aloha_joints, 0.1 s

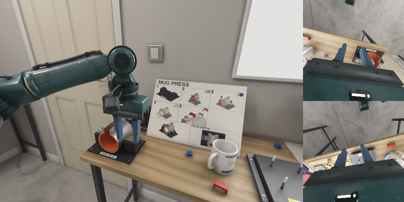R joints 117 62 -88 114 -67 108 -123, 369 -266 207, 0 0 -100, 0 100 0, 42. L joints 115 56 -89 111 111 -105 63, 393 240 195, 0 1 -100, -8 100 1, 42. Torso joints 266. Base. Head 25 21. Camera 113 38 433, 85 39 -36, 42 -91 0
[2.000, 0.973, -1.559, 1.937, 1.931, -1.826, 1.092, 0.38, 2.038, 1.076, -1.532, 1.993, -1.169, 1.877, -2.155, 0.38, 0.266, 0.000, 0.000, 0.000, 0.431, 0.373]

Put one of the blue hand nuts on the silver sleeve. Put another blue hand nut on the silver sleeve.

[2.000, 0.972, -1.559, 1.936, 1.932, -1.826, 1.093, 0.38, 2.038, 1.076, -1.533, 1.993, -1.170, 1.877, -2.157, 0.38, 0.266, 0.023, 0.031, 0.011, 0.431, 0.373]
